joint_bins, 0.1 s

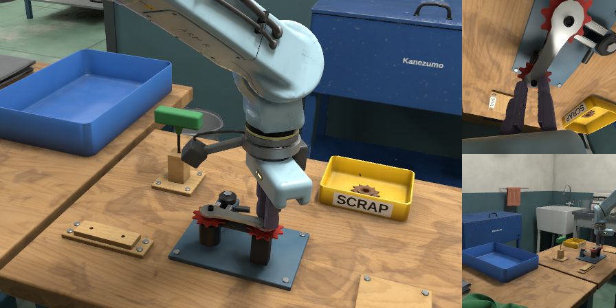R joints 35 37 2 88 -19 64 3, 527 -311 888, 0 0 -100, 79 61 0, 16. Torso joints 424. Camera -14 -439 1272, 83 27 -48, 33 -94 4

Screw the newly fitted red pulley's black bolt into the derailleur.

135 128 138 129 121 128 91 57 128
